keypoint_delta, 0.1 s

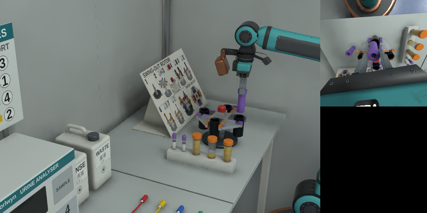R 329 651 1668, 0 100 0, -28 0 -96, 34. Camera 1730, 0 40 92, 100 -1 0

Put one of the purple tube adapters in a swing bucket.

R496503496499501490501500505
